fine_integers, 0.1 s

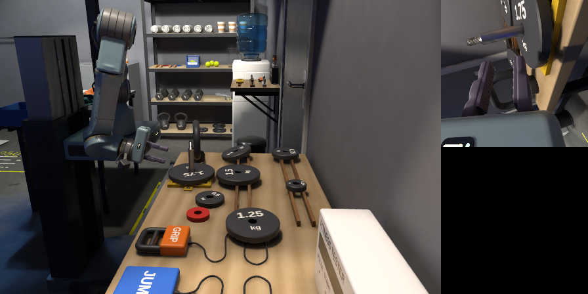R 316 -330 66, 96 1 -27, -26 -11 -96, 26. Base. Camera 564 -1301 424, -7 95 -31, 100 7 -1
31614,-32999,6648,-15030,13307,-11317,2590,0,0,0

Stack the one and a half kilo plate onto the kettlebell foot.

32421,-33416,9504,-16746,13694,-10887,2591,1,-21,4
